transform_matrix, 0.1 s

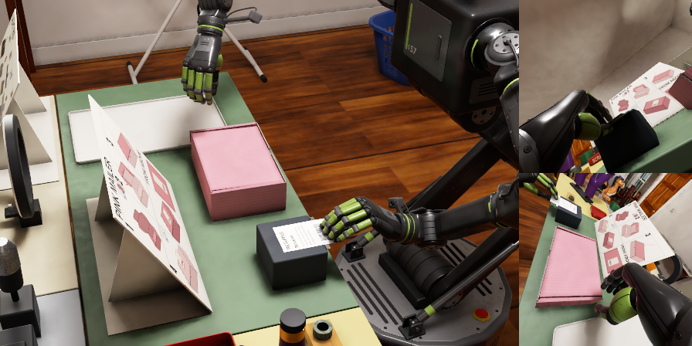R 556 -178 163, 2 3 -100, 61 79 4, 30, tips 15 24 124, 21 69 126, 4 69 125, -13 70 122, -27 72 109. L 471 280 77, 95 -10 -30, -30 7 -95, 0, tips 15 -40 125, 21 -56 125, 4 -54 126, -13 -52 122, -28 -53 110. Base. Camera 1009 1238 984, -31 -76 -58, -93 38 0
right matrix: -0.795 0.606 0.020 0.556 0.606 0.795 0.030 -0.178 0.003 0.036 -0.999 0.163; gripper: 0.030; thumb: 0.015 0.024 0.124; index: 0.021 0.069 0.126; middle: 0.004 0.069 0.125; ring: -0.013 0.070 0.122; little: -0.027 0.072 0.109
left matrix: -0.111 -0.296 0.949 0.471 -0.993 0.068 -0.095 0.280 -0.036 -0.953 -0.302 0.077; gripper: 0.000; thumb: 0.015 -0.040 0.125; index: 0.021 -0.056 0.125; middle: 0.004 -0.054 0.126; ring: -0.013 -0.052 0.122; little: -0.028 -0.053 0.110
base: 0.000 0.000 0.000

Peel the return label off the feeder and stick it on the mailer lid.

right matrix: -0.795 0.606 0.019 0.556 0.606 0.795 0.030 -0.178 0.003 0.035 -0.999 0.163; middle: 0.005 0.069 0.125; little: -0.027 0.073 0.109
left matrix: -0.111 -0.297 0.948 0.471 -0.993 0.067 -0.095 0.280 -0.035 -0.952 -0.303 0.076; thumb: 0.015 -0.041 0.124; index: 0.021 -0.052 0.125; middle: 0.004 -0.054 0.125; ring: -0.013 -0.052 0.121
